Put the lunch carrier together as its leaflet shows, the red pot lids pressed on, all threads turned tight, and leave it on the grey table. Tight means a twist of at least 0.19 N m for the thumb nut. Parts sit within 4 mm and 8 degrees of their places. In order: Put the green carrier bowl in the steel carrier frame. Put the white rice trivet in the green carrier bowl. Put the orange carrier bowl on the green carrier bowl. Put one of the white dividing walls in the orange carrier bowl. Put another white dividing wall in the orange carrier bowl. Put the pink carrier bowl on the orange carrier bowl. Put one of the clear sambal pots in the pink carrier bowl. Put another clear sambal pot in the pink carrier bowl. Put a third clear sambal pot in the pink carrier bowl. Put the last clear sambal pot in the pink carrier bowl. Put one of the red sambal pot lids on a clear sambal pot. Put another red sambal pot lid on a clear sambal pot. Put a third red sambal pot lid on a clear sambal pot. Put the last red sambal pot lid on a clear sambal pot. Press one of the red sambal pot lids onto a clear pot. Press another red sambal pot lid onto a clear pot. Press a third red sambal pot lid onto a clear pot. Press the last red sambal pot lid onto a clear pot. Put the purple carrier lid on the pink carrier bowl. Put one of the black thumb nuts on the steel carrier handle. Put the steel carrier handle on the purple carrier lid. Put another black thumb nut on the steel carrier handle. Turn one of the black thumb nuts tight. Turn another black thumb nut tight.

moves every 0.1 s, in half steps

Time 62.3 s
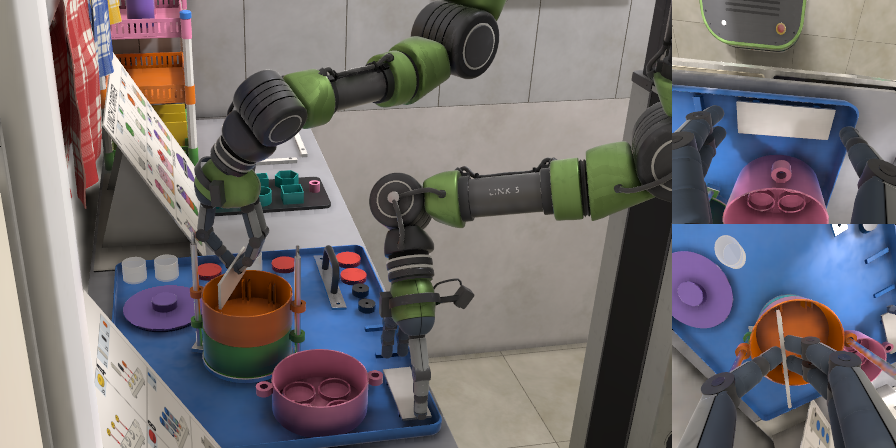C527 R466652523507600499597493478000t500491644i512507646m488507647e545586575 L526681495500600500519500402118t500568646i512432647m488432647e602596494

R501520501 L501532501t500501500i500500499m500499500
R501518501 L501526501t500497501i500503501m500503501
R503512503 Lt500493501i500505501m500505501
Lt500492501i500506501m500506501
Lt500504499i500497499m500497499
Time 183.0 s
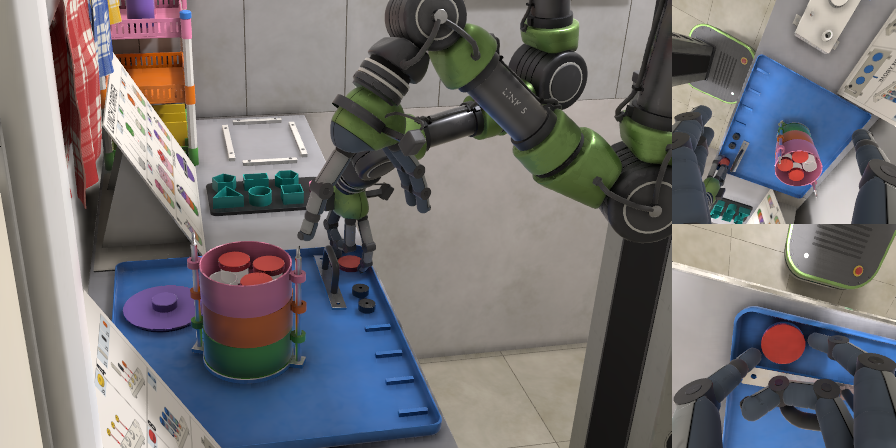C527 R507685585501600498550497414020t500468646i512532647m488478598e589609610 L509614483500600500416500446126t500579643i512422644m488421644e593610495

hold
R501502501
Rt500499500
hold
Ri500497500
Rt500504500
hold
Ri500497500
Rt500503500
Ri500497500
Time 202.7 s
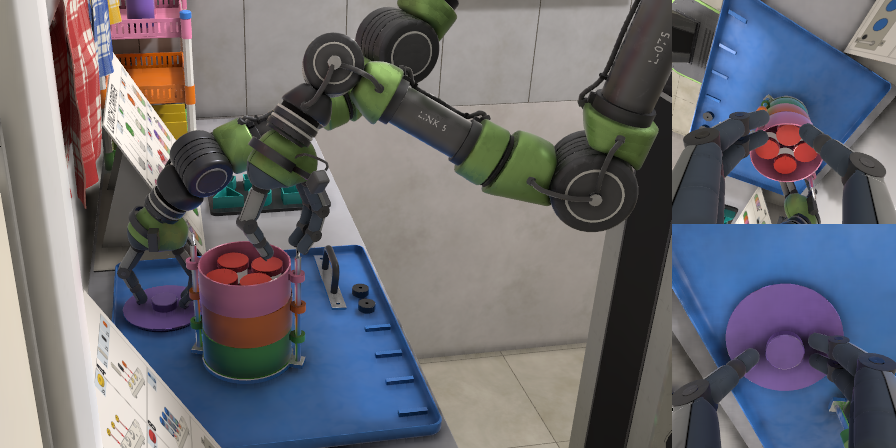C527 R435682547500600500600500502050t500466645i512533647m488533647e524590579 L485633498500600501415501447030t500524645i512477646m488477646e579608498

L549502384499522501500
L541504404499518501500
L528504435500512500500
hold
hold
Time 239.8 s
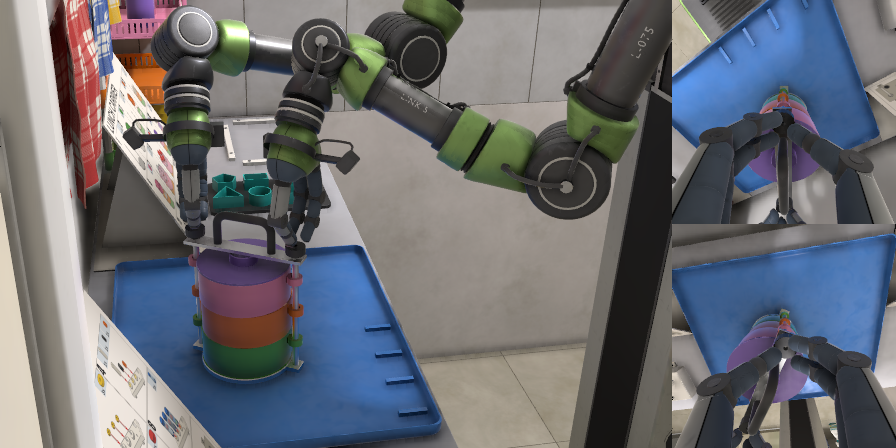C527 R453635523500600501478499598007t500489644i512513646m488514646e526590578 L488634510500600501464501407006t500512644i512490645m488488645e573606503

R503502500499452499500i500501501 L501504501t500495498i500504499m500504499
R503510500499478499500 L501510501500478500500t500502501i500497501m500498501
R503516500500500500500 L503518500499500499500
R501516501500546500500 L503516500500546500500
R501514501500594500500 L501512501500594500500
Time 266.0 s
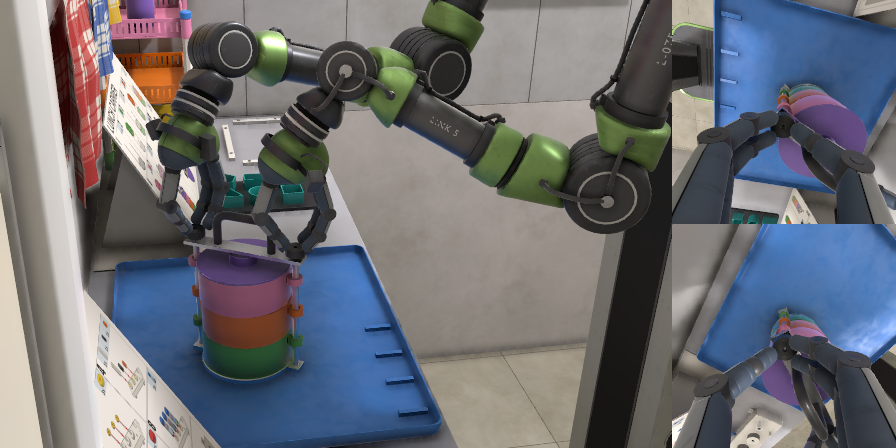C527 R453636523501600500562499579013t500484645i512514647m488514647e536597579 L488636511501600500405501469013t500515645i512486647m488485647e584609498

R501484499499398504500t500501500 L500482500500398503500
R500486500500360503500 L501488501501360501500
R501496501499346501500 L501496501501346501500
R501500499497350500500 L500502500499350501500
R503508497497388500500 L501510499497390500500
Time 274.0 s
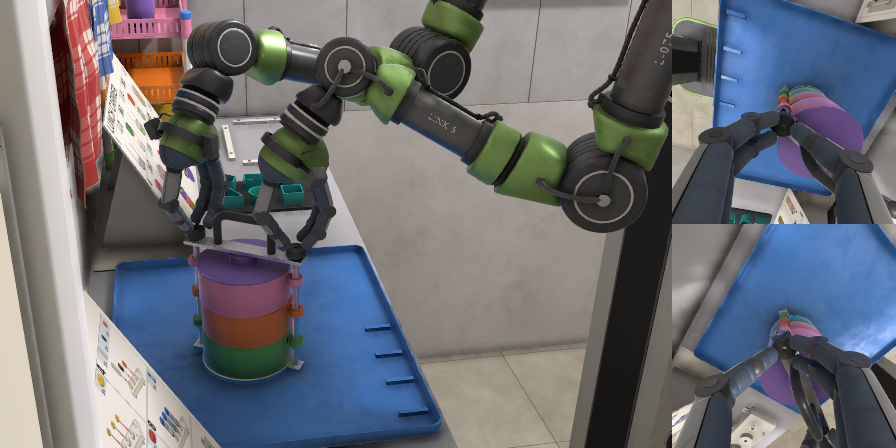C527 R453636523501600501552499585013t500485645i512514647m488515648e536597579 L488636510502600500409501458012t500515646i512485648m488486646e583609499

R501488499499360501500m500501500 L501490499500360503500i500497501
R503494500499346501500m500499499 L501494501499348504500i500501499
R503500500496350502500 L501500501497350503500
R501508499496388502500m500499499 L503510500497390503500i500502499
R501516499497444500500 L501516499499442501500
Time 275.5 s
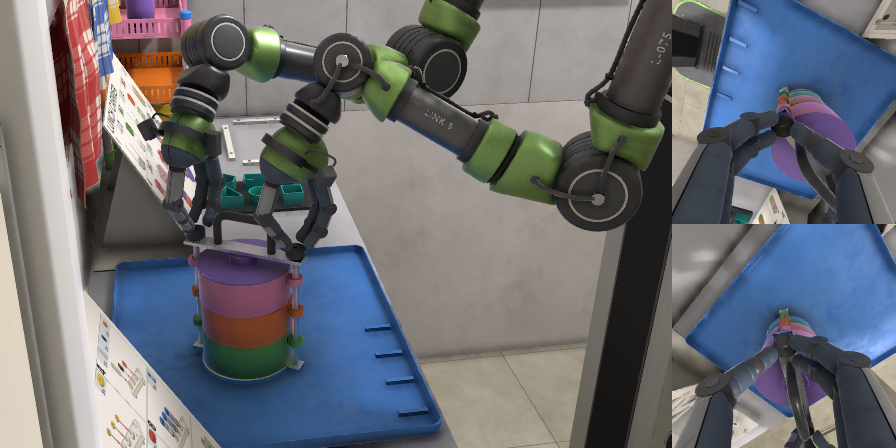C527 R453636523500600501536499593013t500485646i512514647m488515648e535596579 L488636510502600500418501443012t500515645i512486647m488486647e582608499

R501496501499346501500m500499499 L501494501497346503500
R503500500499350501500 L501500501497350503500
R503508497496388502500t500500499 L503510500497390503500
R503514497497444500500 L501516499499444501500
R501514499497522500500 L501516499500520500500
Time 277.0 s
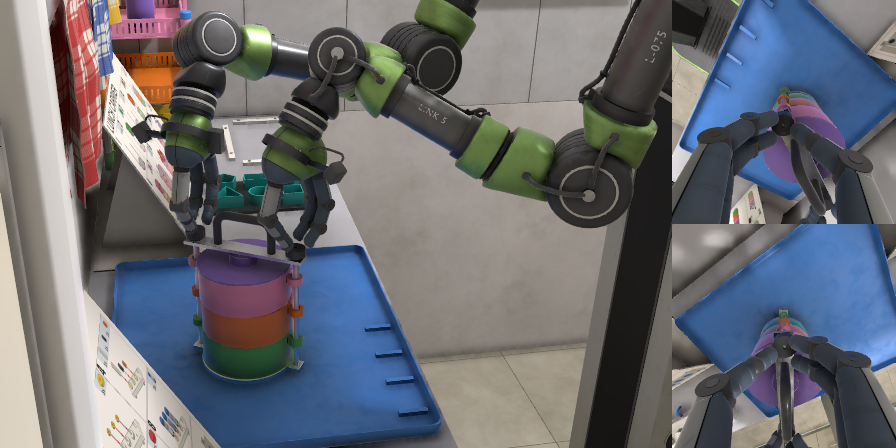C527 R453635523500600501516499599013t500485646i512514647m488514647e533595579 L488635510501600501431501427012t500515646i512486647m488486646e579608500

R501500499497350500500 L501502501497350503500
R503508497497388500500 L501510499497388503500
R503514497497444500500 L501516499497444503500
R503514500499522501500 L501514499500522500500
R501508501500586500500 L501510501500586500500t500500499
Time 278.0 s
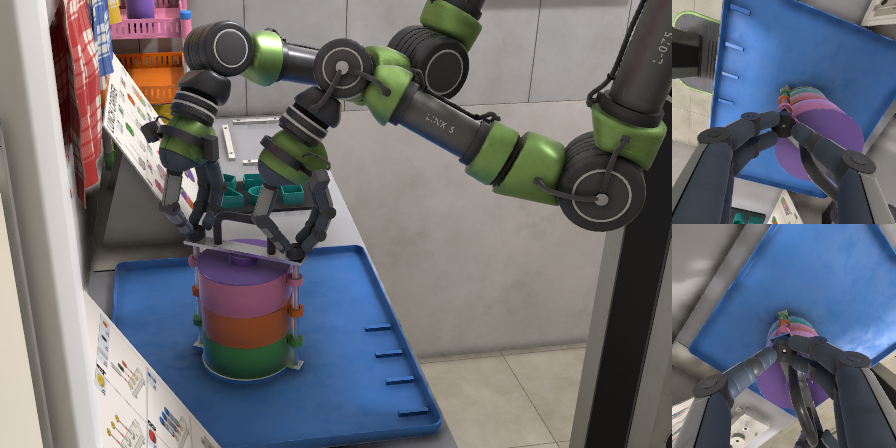C527 R452637523501600501561499579013t500484645i512513646m488514647e535596579 L488637511502600500405502469012t500516645i512487646m488487646e582608499

R500484497497568503500t500502500 L500486500t500499501
R500484497 L500486500i500499500m500499501
Rt500501500 L500490500500510503500
R501494501 L501494501
Rt500499500
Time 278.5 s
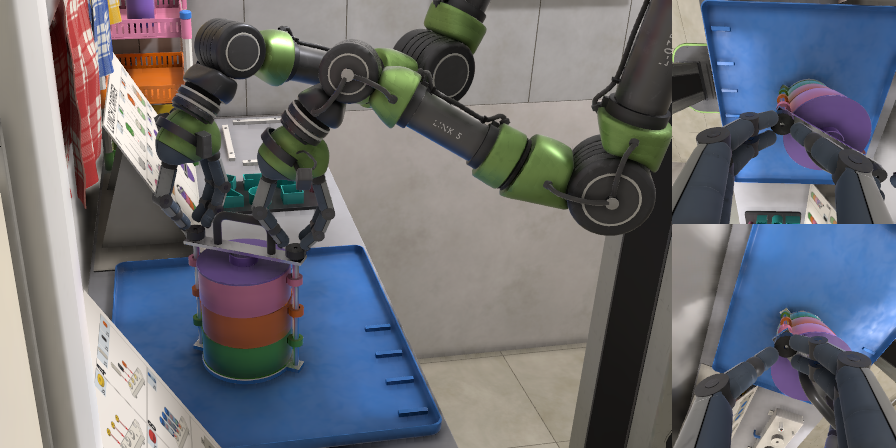C527 R452635523500600500575500566012t500486645i512514647m488514647e538598579 L487635511500600500401500488013t500515646i512486647m488485647e585609498

hold
hold
R503498500501452501500 L501498499500454500500
R503496500501404501500 L501496499500406500500
R501496501501364501500 L501496499499364501500
R500496500500348500500 L501498501499348501500
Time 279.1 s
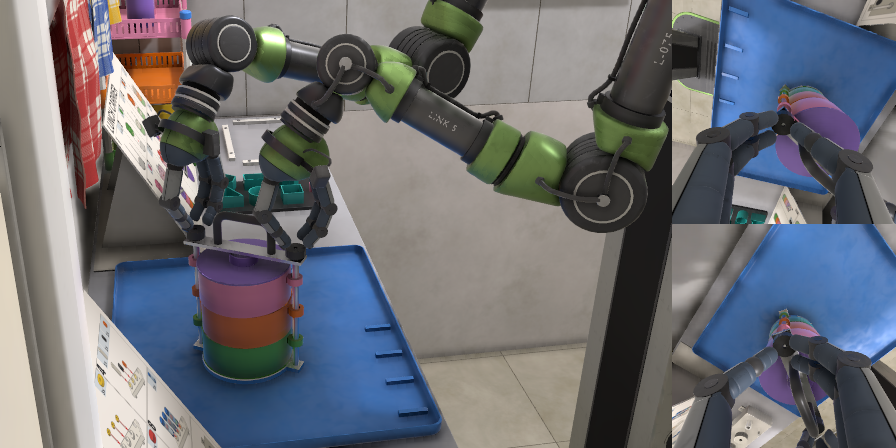C527 R453635523500600501546499589012t500485645i512514647m488514647e535596579 L488635510501600501412501453013t500515646i512485647m488485647e582608499

R500500500497344500500 L500500500497342503500i500501500
R501504499497348500500 L500504500497348503500
R503510497496388499500 L501510499499388501500
R504516498497442500500 L501516499497444500500
R503514500499522499500 L503514500499522499500
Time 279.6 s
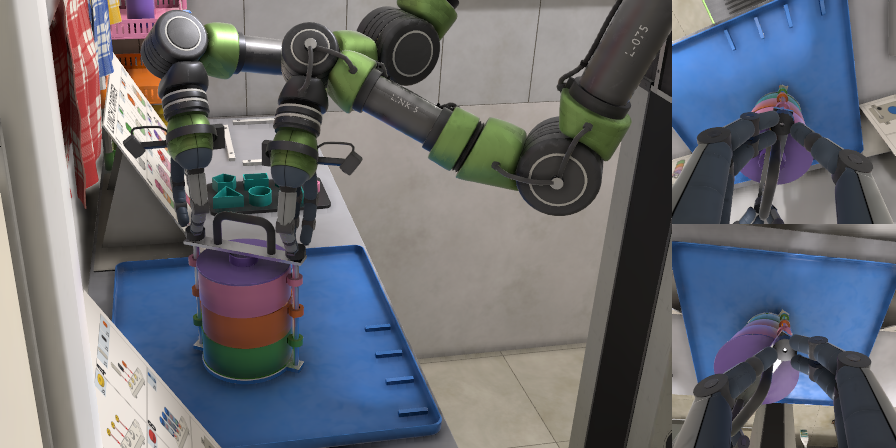C527 R452636523499600500462500592012t500485645i512514647m488514646e524588577 L488636510500600500480500402012t500515646i512487646m488485647e571605504

R503512500500586500500 L501514501499586499500i500499501
R501512499499632499500 L500512500500630500500
R501510499499652499500m500502501 L501512499500652500500
R503508497497658500500m500503502 L500508497500660500500t500500499i500496502
R501502496497644503500 L499504499500646503500i500496503
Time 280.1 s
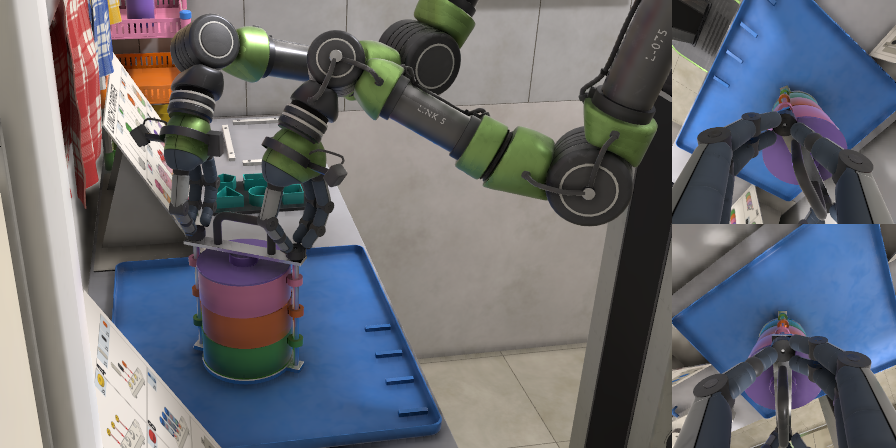C527 R452637523501600501535498594011t500485645i512514647m488512645e533595579 L488637511502600500419501442011t500516646i512489645m488485647e580608500

R501494496497566503500m500504503 L499494499499566504500i500495503
R501486496497474503500 L500488497499472504500
R503486497499398501500m500504502 L500488497499398504500i500495503
R501488499499360501500m500501500 L501490499500360503500i500498501
R501494501497346503500m500499499 L501494501500348503500i500501499
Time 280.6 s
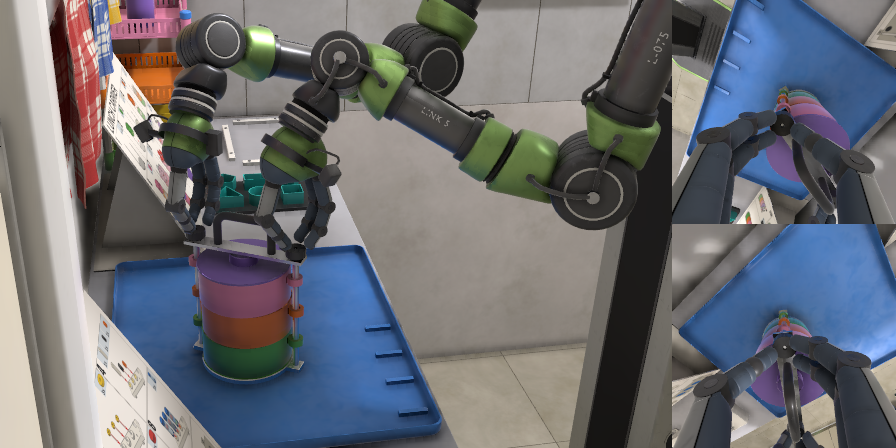C527 R453635523500600502526498596013t500485645i512514647m488516648e532595579 L488636510501600500424501435014t500515645i512484648m488485647e579608500

R503500500496350502500m500498499 L501500501497350503500i500502499
R503508500496390502500 L503510500497390503500
R503516497497444500500 L501516499497442500500
R501516499499522499500 L503516500500520500500
R501510499500586500500 L501510501500586500500
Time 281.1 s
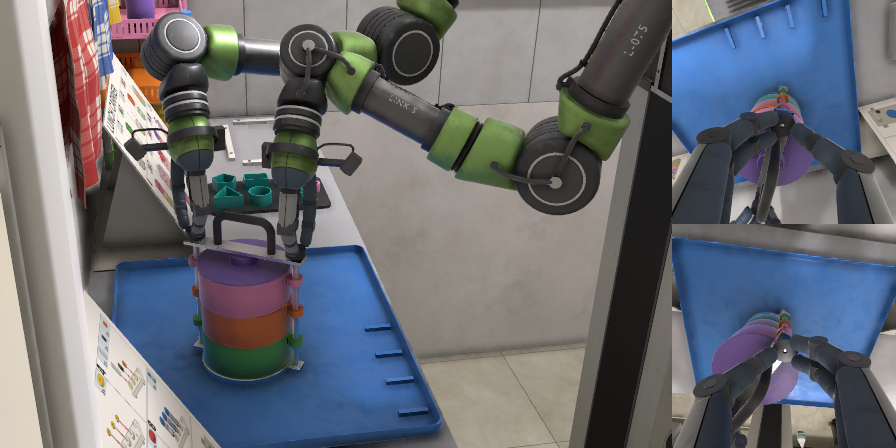C527 R453637523499600500464500593013t500485645i512514647m488514647e524589577 L488637510500600500478500402013t500515645i512486646m488485647e571605504

R501508501500630500500 L501510501500632500500
R500504500499650501500 L500506500500652500500t500500501
R500502500499658501500t500500501 L499502501500660500500i500501500
R499498499496652502500m500499500 L499498501499652501500t500499501m500501500
R499490499497614503500t500501501 L499492501500614503500m500501499
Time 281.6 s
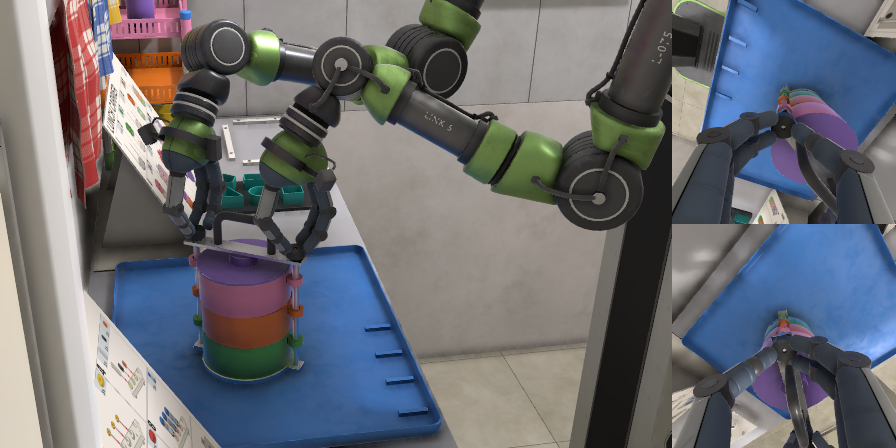C527 R453637523501600501553498585013t500484646i512514646m488514647e535596579 L488637510502600500408502460013t500516646i512486647m488485647e583608499

R499486499496568504500 L499486501
R500486500 L499486501502530504500
hold
Rt500500499 L501494501
hold
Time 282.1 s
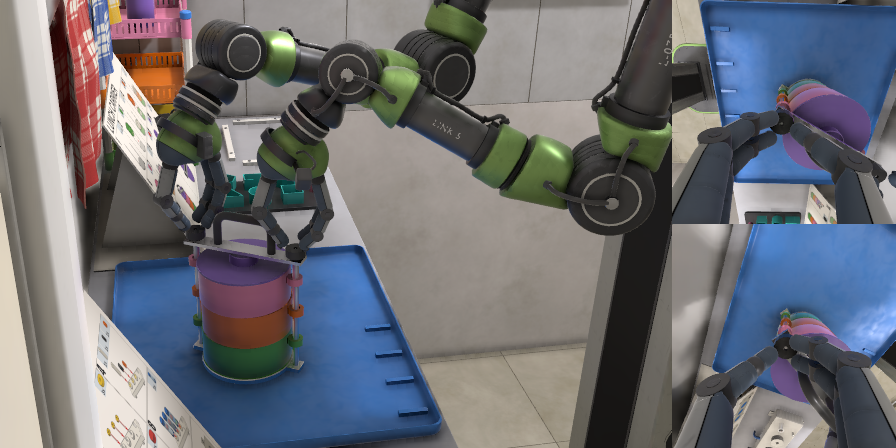C527 R452636523499600500575501566012t500485646i512514647m488514647e538598579 L487636511500600500401500488012t500515646i512486647m488486646e585609498

hold
hold
R503498500501456499500t500496500i500504500m500504500 L503498500500456500500t500504500i500496500m500496501
R503498500503412497500t500491500i500509500m500509500 L503496500500412500500t500509500i500491500m500491501
R503496500501376499500 L503496500500376500500
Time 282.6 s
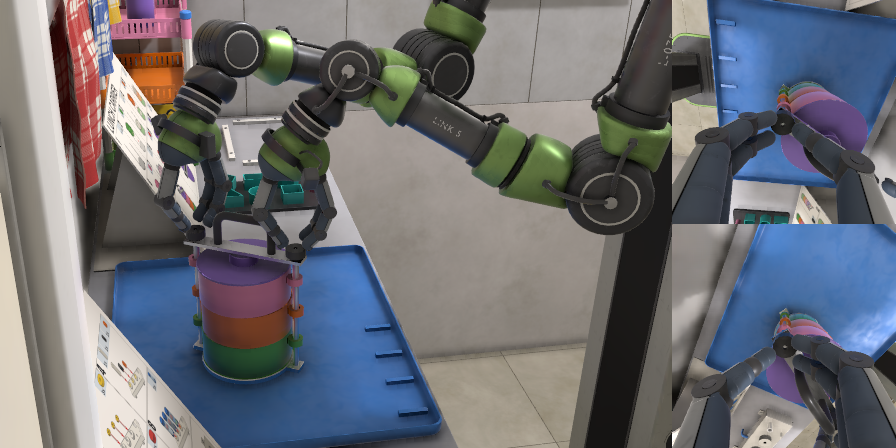C527 R453635523500600501563499577019t500481645i512518647m488517647e537597579 L488635510500600500404500471019t500519646i512483647m488483647e584609498

R500498500499360499500 L501498501499360501500m500494500
R500502500497356500500 L500502500499356501500
R501504499497360500500 L500506500499360501500
R501512499497398500500 L501512499499398501500
R503516497497440500500 L501518499497440500500
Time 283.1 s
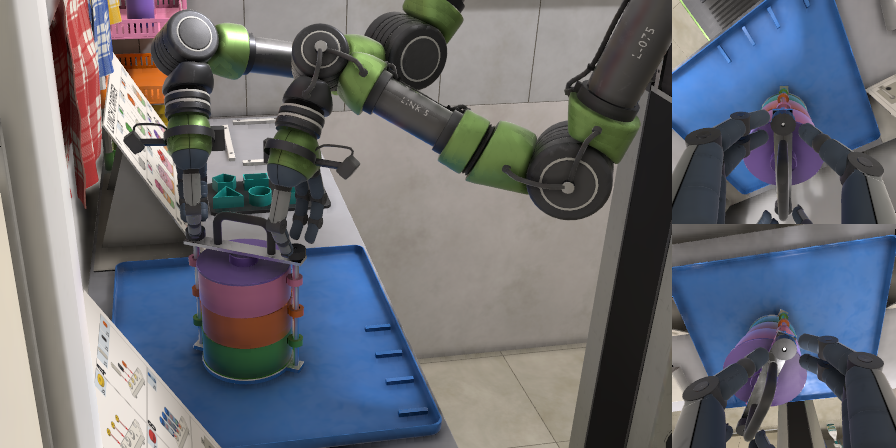C527 R452636523500600501478499597030t500476645i512523647m488523647e526590578 L488636510500600501464500407030t500524646i512477647m488477647e573606503

R504518498 L503518500
R503516500 L504516501
hold
R501504501
hold
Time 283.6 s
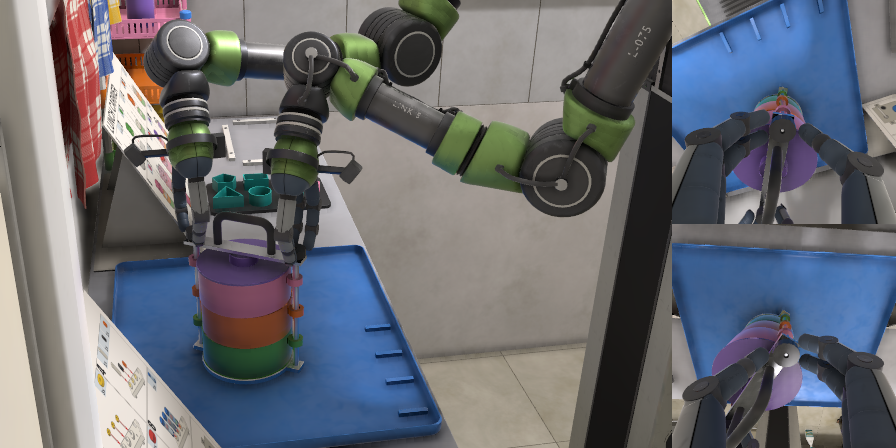C527 R453639523500600500467500594030t500476645i512523647m488523647e525589577 L488639510500600499474500403030t500524646i512477647m488477647e572606503

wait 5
R504498501 L503498500
hold
hold
R503498500
L503500500
hold
hold
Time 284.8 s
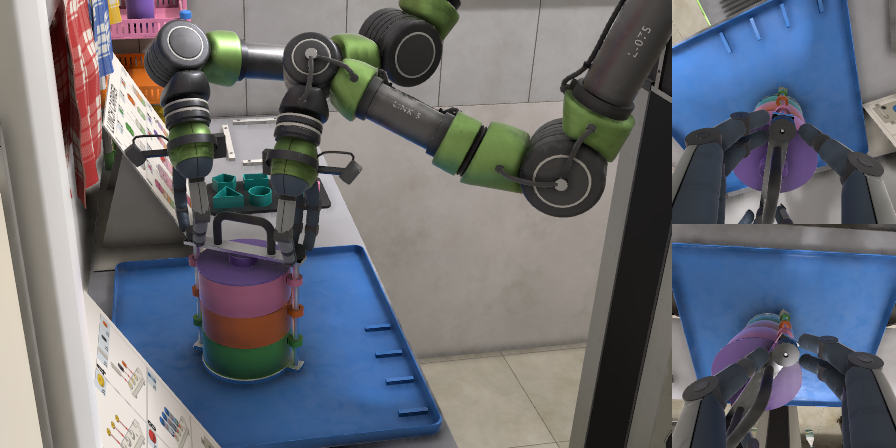C527 R453639523500600500467500595030t500476645i512523647m488523647e525589577 L488639510500600500474500403030t500524646i512477647m488477647e572606503

R503500500500502500500t500505500i500495500m500495500 L503500500501502501500t500494500i500506500m500506500
R503500500499504499500
Ri500495500m500494500 L503500500501504501500t500494500i500506500m500506500
R503498500499504499500t500505500i500495500m500494500 L503500500500504500500t500495500i500506500m500506500
R503498500500504500500i500500499 L503500500500506500500t500489496i500508497m500507497
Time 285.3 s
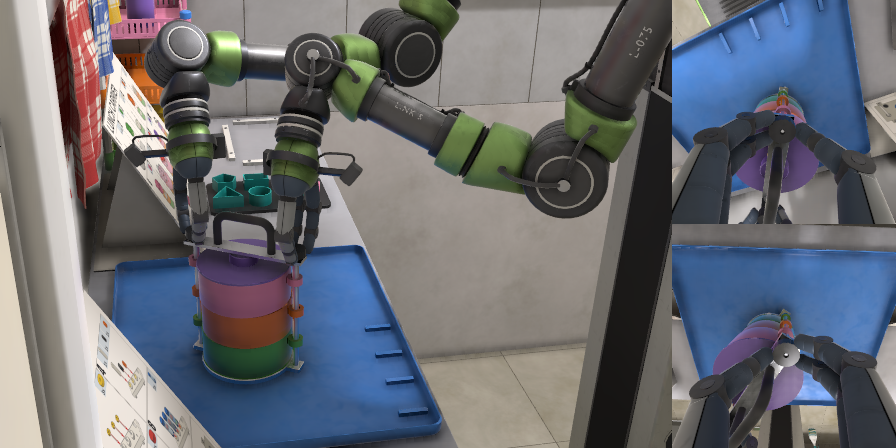C527 R453639523501600500469501595019t500482646i512519647m488517647e525589578 L488639510500600500472500404018t500518647i512483647m488483647e573606503

R503498500500510500500t500504498i500495498m500495498 L503500500500510500500t500480491i500514494m500514494
R503500500500534500500t500514493i500487495m500487494 L503500500500534500500t500479489i500515493m500515493
R503500500500562500500t500517492i500484495m500485494 L501498501500560500500t500482492i500513495m500513495
R503498500500582500500t500518492i500484495m500484494 L501498501500582500500t500483492i500513495
R503496500501592501500t500522490i500482493m500481492 L501498501499592501500t500481491i500515494m500514494
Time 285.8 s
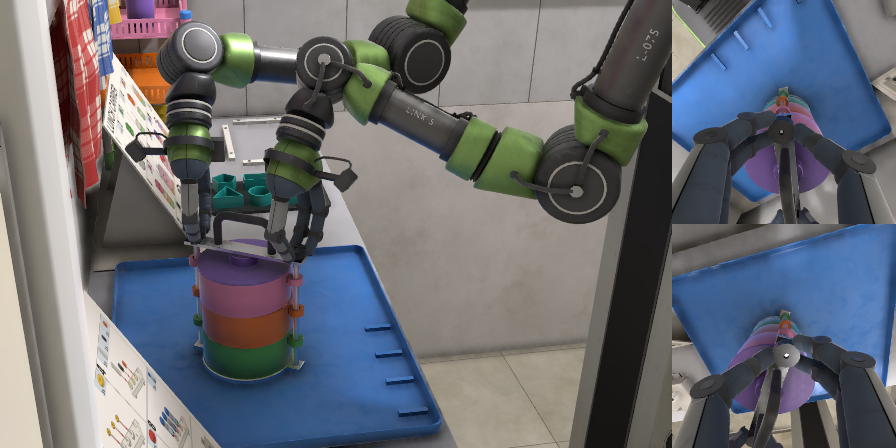C527 R453640523501600500495500600016t500483644i512517646m488516646e529593579 L488640510501600500449501414015t500516645i512484646m488484646e577607502

R503498500500596500500t500524487i500480491m500479490 L501498501500596503500m500515494
R501498499499592501500t500525487i500479491m500478490 L501498501500592503500t500480491i500516494
R501498499499568501500 L501496501500568503500t500480490i500516493
R501496499499540501500 L501496501500540503500
hold
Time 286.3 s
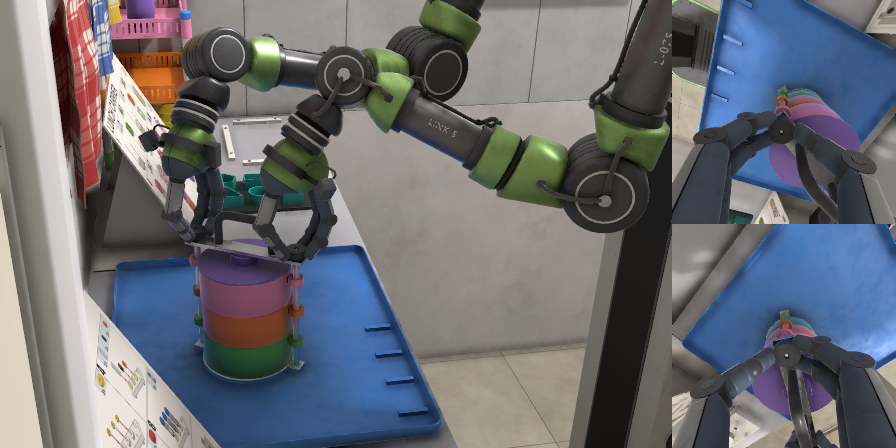C527 R453640523501600500547500588015t500484644i512517646m488516646e535597580 L488640510500600500412500453015t500516645i512484646m488484646e584609499

Lt500479490m500516493
Li500517493m500517493
Lt500478489
Rt500519492i500484494m500483493 Lt500483493i500513495m500513495
Rt500507497i500494498m500494498 L503496503500500500500t500494498i500505499m500504499
R503496500499492501500t500499500i500501500m500501500 L503496503500492500500t500501500i500499500m500499500
R503498500500468500500t500498500i500502500m500502500 L503498503500468500500t500502500i500498500m500498500
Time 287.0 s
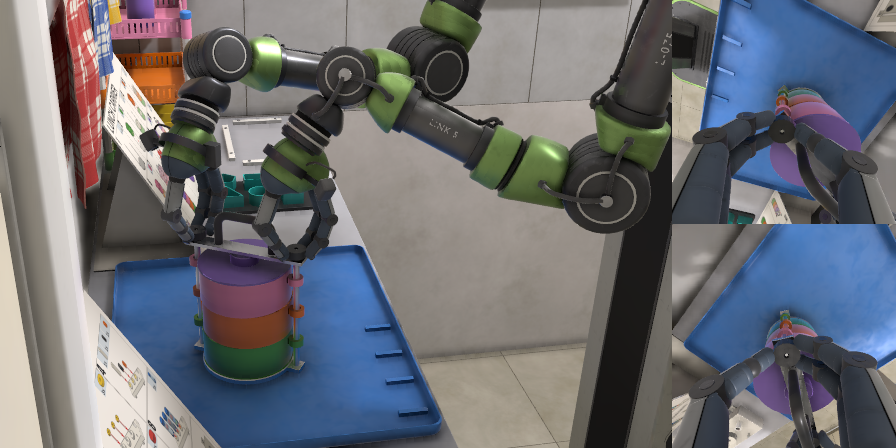C527 R453640523500600500547500589019t500482644i512518647m488518647e536597580 L488640510500600500412500452018t500518645i512482647m488483646e584609499

R503498500500440500500t500497500i500503500m500503500 L503498500500440500500t500503500i500497500m500497500
R503498500500418500500t500497500i500503500m500504500 L503498500500418500500t500503500i500496500m500496500
R503498500499404501500i500503500 L501498499500404500500t500505500i500495500m500495500
R501498501499400501500t500498500m500503500 L503498500500400500500
R501498501497404500500t500498501i500502500m500502500 L503498500499402499500
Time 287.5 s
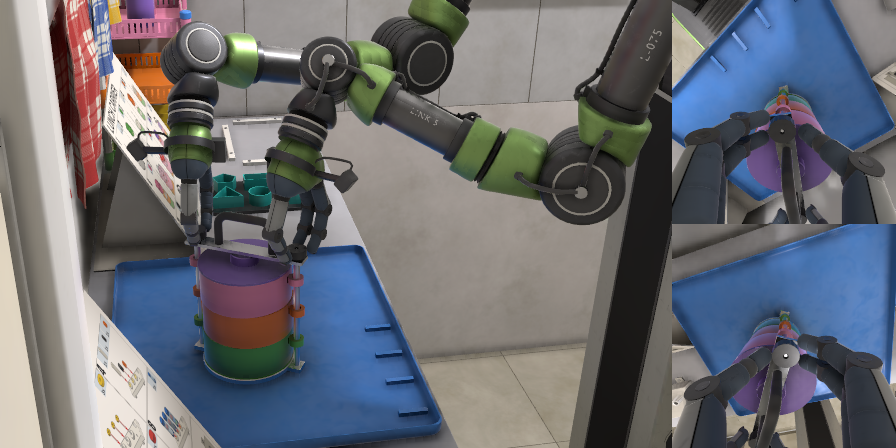C527 R453640523500600500492500600027t500479644i512522647m488522647e530593579 L488640510500600501451501413029t500524645i512477647m488477646e578607501

R503496500499428499500t500497501 L503498500499428499500
R503496500m500501500
hold
hold
Rt500499500
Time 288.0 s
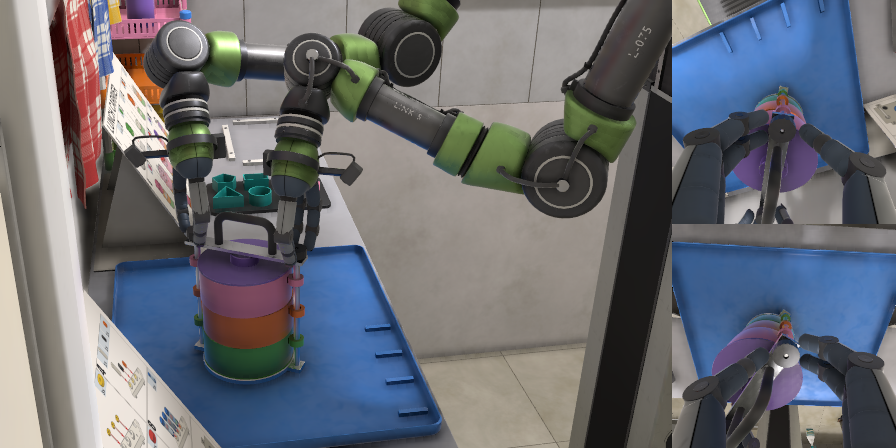C527 R453639523501600500468500595030t500476645i512523647m488523647e525589577 L488639510500600500474500403031t500524645i512476647m488477646e573606503

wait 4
R500498500
hold
hold
hold
R504500501500502503500t500504500i500496500m500495500 Lt500496500i500504500m500504500
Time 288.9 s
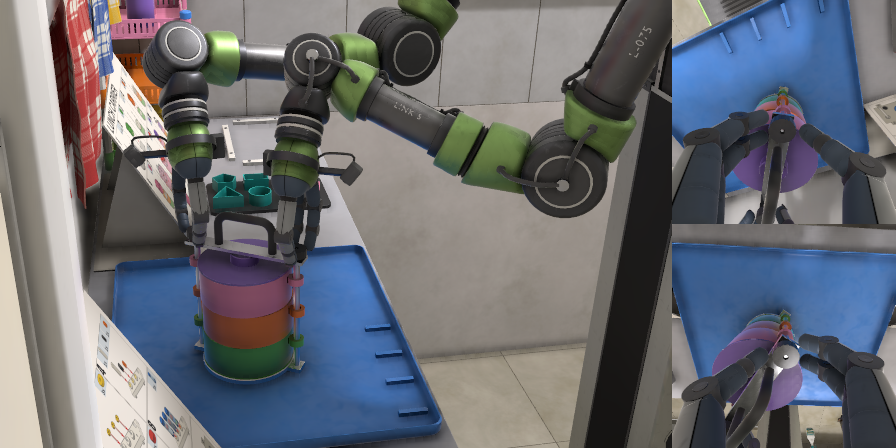C527 R453639523501600500468500595031t500475645i512523647m488523647e524589577 L488639510500600500474500403030t500524645i512476647m488477646e573606503

R506500503t500510500i500495500 L503500500499502501500t500495500
R507500501500504503500t500504500i500495500m500495500 L503500500499504501500t500493498i500506499m500506499
Rt500505500i500495500m500494500 Lt500498500i500503500m500502500
R504498501500504500500t500499500i500495500m500494500 L501498501500506500500t500497500i500505500m500504500
R503498500500510500500t500506498i500496498m500496498 L501498501500510500500t500502501i500499500
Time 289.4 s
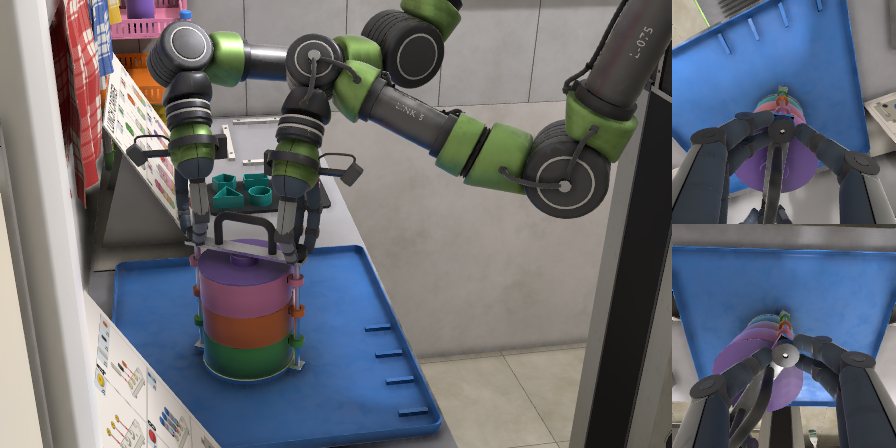C527 R453640523499600500470500595020t500481646i512518647m488517647e526590578 L488640510500600500472500404020t500519645i512481647m488482646e573606503

R503498500500534500500t500517493i500488495m500488495 L501498501500534500500i500499500m500504500
R503500500500560500500t500526487i500482492m500482492 L501500501500560500500t500492498i500507498m500505499
R501498501500582500500t500526487i500481492m500481492 L503498500500582500500t500481492i500516495m500513495
R501498501499592501500i500480492m500479491 L503498500500592500500t500481492
R503496500499598501500t500526487i500479491m500478490 L503498500500596500500i500514495m500512495
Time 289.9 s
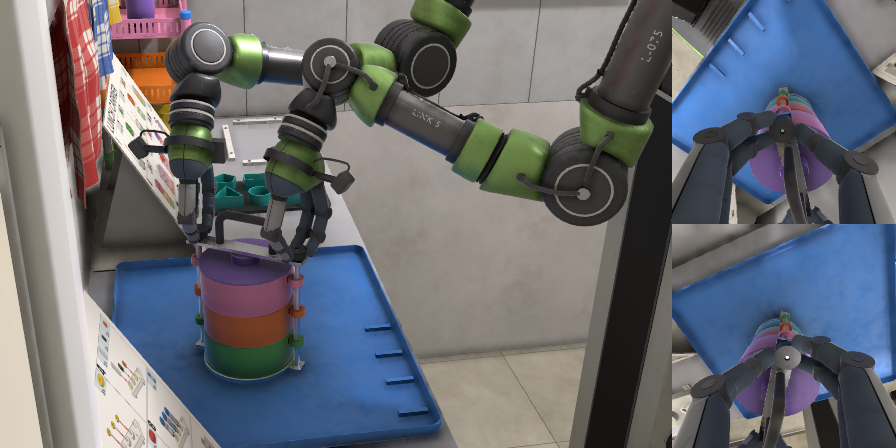C527 R453640523500600501513499599015t500485644i512515646m488519647e531594579 L488640510501600500434500425016t500517645i512484646m488485646e579608501

R503498497497594500500m500475489 L501498501500594503500t500480491i500516494m500514494
R504498496497570500500i500483492 L501498501500568503500t500478490i500518493m500516493
L501498501500540503500t500476488i500520491m500517492
Rt500523488i500484493m500472488 Lt500475487i500521491m500518492
hold
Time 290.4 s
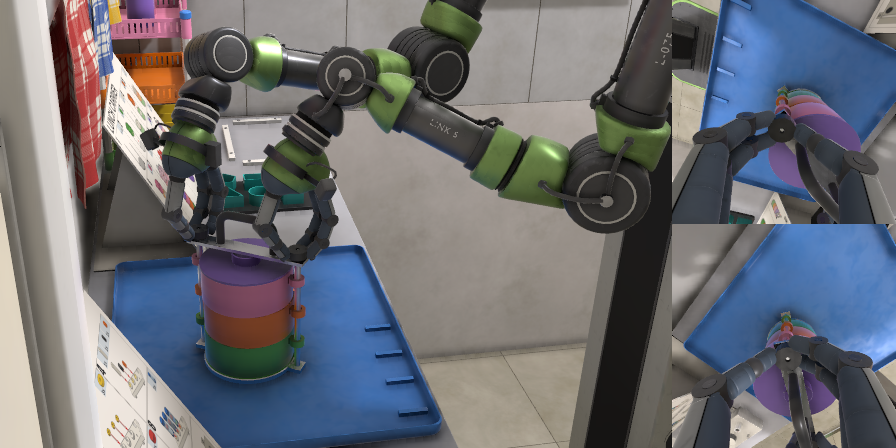C527 R452640523500600500548500588015t500485644i512513645m488520647e536597580 L488640510500600500411500454015t500517644i512483646m488486645e584609499

hold
Lt500474487i500522490
R506498497t500518492i500488495m500478492 Lt500480491i500517493m500514494
R506498497500500500500t500506498i500496499m500492498 L501496501t500493497i500506498m500505498
R506498497500492500500t500499500i500501500m500501500 L501496501500492500500t500501500i500499500m500499500
R506498497500468500500t500498500i500502500m500502500 L501498501500468500500t500502500i500498500m500498500
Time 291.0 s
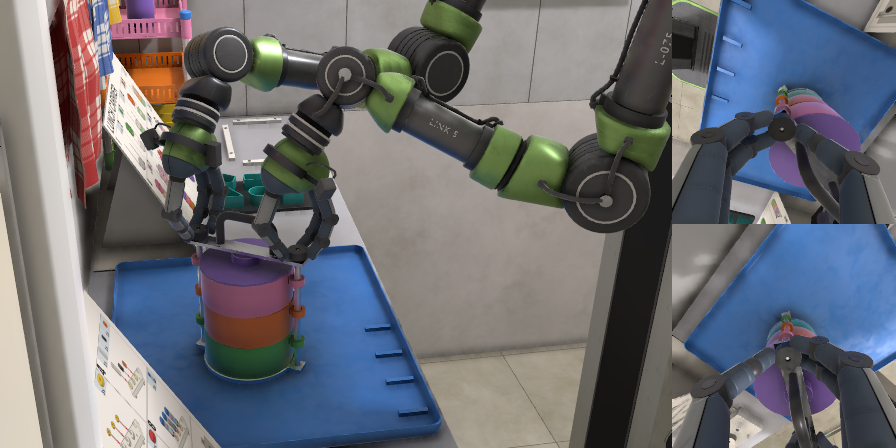C527 R453639523500600500546500589018t500483644i512515646m488522647e536597580 L488640510500600500412500452019t500519645i512481647m488485646e584609499

R507500498500440500500t500497500i500503500m500503500 L503498500500440500500t500503500i500498500m500497500
R506500500500416500500t500497500i500503500m500504500 L503498500501418501500t500503500i500497500m500496500
R506498500500404500500t500497500i500503500m500502500 L503498500500404500500t500503500i500497500
R503498500500400500500i500502499 L503498500500400500500t500501500
R503498500500404500500 L501498499499402501500t500501500i500498500m500497500
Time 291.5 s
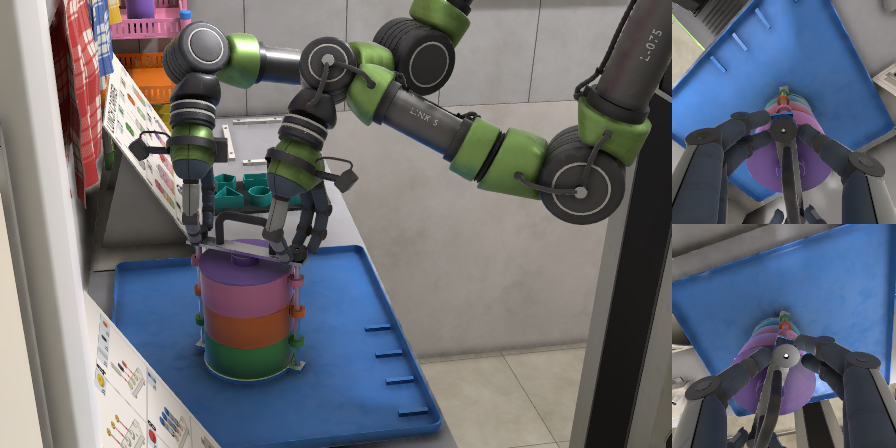C527 R453640523500600501499499600026t500480644i512520646m488525647e530593579 L488640510500600500445500416026t500522645i512478647m488481646e578607501

R501496499497428500500 L501498499499428501500t500501501m500497501
Ri500501500 Lt500502501m500497501
Rt500498500i500502501m500499499
Rt500497501i500503501 Lm500498500
Rt500497501 L504498501
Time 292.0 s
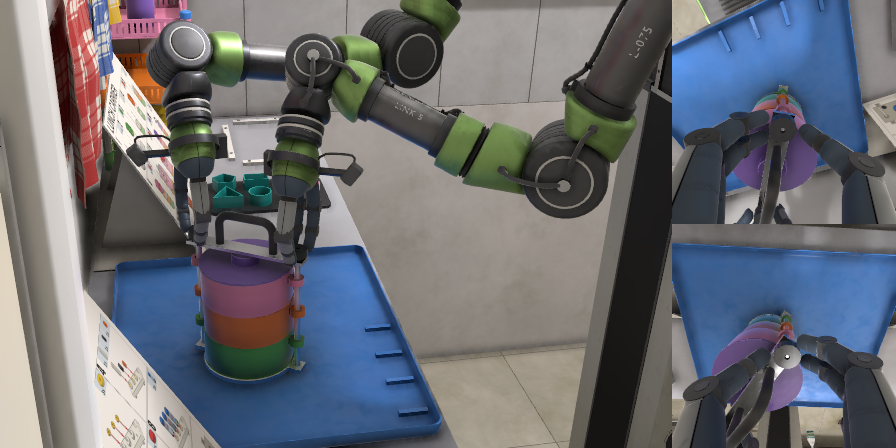C527 R453639523500600499468501595029t500477645i512522646m488524647e526590578 L488640510499600500474500403030t500524646i512477647m488477647e573606503

Ri500502501
R501500501t500503500i500497500m500496500 Lt500496500i500504500m500504500
R503500503503502500500t500504500i500496500m500490500 L503500500500502497500t500495500i500505500m500510500
R504500504t500504500i500495500 L504498498t500495500i500505500m500505500
R506500503503504500500t500504500i500496500m500500499 L504498498500504497500t500495500i500505500m500505500
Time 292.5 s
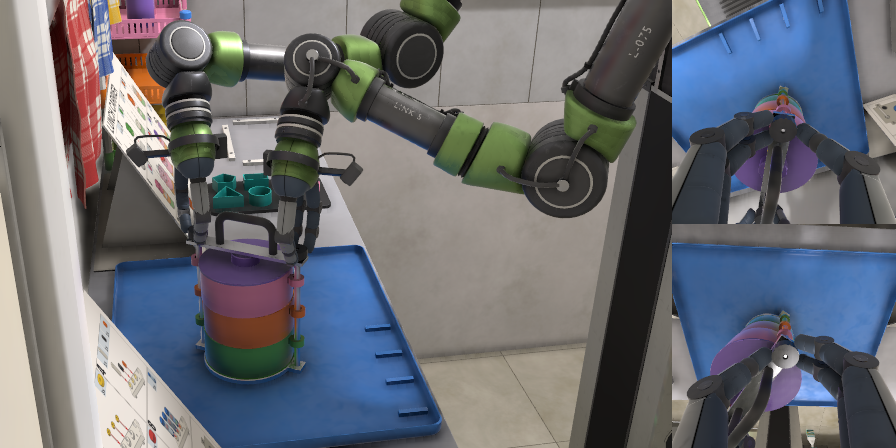C527 R453640523500600500468500595021t500480645i512518646m488518647e526590578 L488640510500600500473500404021t500520646i512481647m488482647e573606503

R504498501501504499500t500504500i500496500m500502499 L504498498501504499500t500501500i500505500m500501500
R504498501500506500500t500499500i500496500 L504498498500506500500t500494498i500504499m500505499
R503498500500512500500t500509497i500493498m500490498 L503500500500512500500t500483493i500512495m500513495
R501500501500542500500t500518492i500486495m500482495 L503500500500542500500t500473487i500519491m500521491
R501500501500576500500t500519492i500487494 L501500501500576500500t500474487i500519491m500521490
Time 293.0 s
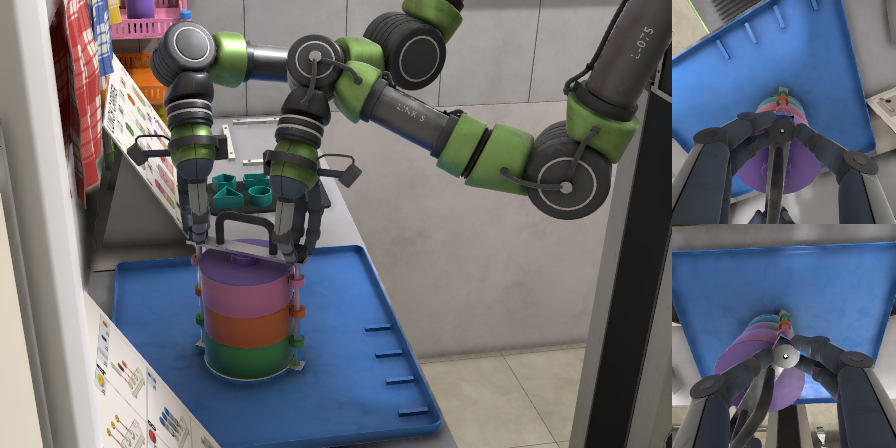C527 R453640523500600501480499598016t500483645i512515646m488516646e527591578 L488640510501600500462500408016t500517645i512484646m488484646e574606503

R501498501500602500500t500518492i500487494 L504498501501604501500m500521491
R503498500500616503500t500520491i500486494m500483494 L504498501501618501500i500521491
R501498499500622503500t500522489i500485493m500480492 L506498500501622501500t500474487i500523490m500518492
R500498497499618504500t500524488i500483493m500477490 L503496500501618501500m500515493
R501498496497588503500i500486494m500474489 L500496500500588503500
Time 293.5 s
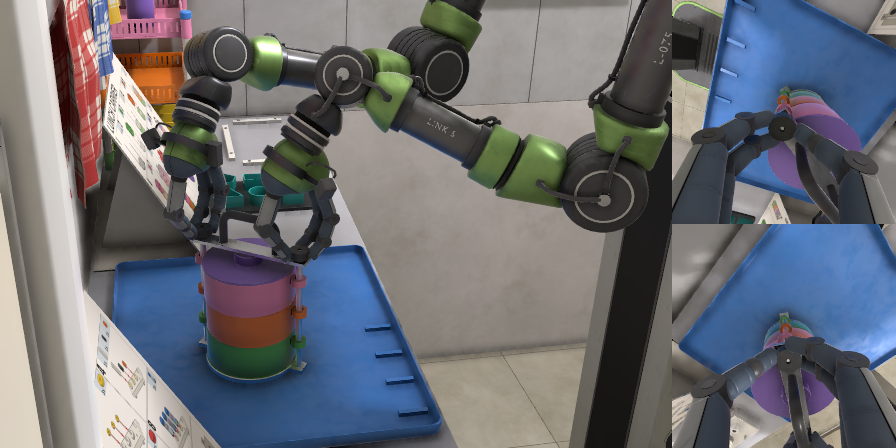C527 R453640524501600502553498585012t500486643i512509644m488521647e536597580 L488640510502600500409502459014t500517644i512482646m488489645e584609499

Rm500470487
Ri500491496 Lt500475488m500512495
Lt500477489i500526489m500508496
Rt500521490i500493497
Lt500479490m500507497
Rt500516493i500495498m500476491 Lt500484493i500520492m500505498
